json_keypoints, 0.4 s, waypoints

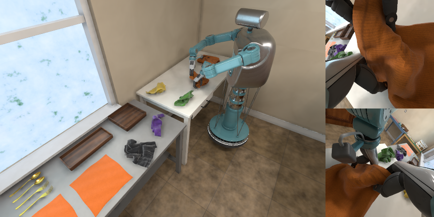R 480 -16 911, -1 -10 -100, 13 99 -10, 2, tips 17 40 123, 21 57 126, 6 57 125. L 404 47 824, -22 -12 -97, -83 -50 25, 36, tips 16 -24 124, 21 -74 125, 4 -76 125. Base. Camera 423 1509 1759, 18 -74 -65, -98 -20 -4
{"right": {"points": [481.3, -4.8, 1030.1, 478.2, -27.5, 911.8, 481.1, -5.5, 909.6], "thumb": [17.4, 39.6, 122.9], "index": [20.8, 57.3, 125.5], "middle": [5.8, 56.6, 124.7]}, "left": {"points": [430.3, 62.2, 940.0, 380.9, 33.3, 830.9, 427.5, 61.1, 816.8], "thumb": [15.8, -23.7, 123.5], "index": [20.6, -73.7, 125.0], "middle": [3.8, -75.9, 125.0]}, "base": [0.0, 0.0, 0.000]}

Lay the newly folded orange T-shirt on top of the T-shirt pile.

{"right": {"points": [481.4, -4.8, 1030.3, 478.4, -26.3, 911.8, 481.0, -6.5, 909.9], "thumb": [20.2, 74.3, 103.7], "index": [19.1, 30.5, 112.2], "middle": [5.2, 43.9, 118.2]}, "left": {"points": [425.6, 58.7, 939.0, 370.7, 26.6, 831.5, 428.3, 61.0, 814.2], "thumb": [15.3, -14.2, 124.3], "index": [21.2, -79.1, 125.3], "middle": [3.8, -79.5, 125.3]}}
